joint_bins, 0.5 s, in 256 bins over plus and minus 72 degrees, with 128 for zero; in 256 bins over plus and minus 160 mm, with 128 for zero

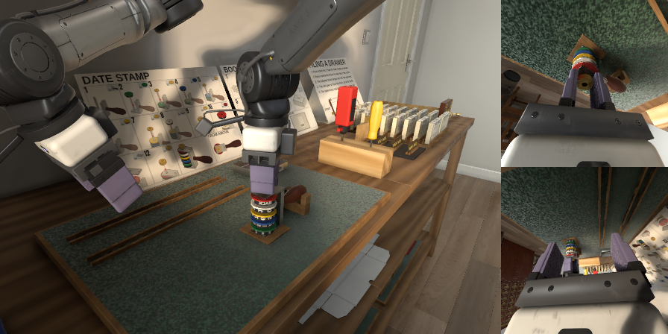R joints 60 17 -75 48 78 -98 29, 567 -183 978, -44 -1 -90, 1 -100 0, 80. L joints 76 -7 -128 90 74 -55 -137, 345 -95 936, -1 0 -100, -89 -45 0, 23. Torso joints 550. Base. Camera 719 208 1157, -69 -62 -37, -67 74 1

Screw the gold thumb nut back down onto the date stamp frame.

128 128 128 128 128 128 128 216 128 128 128 129 127 128 127 93 128 128 128 128
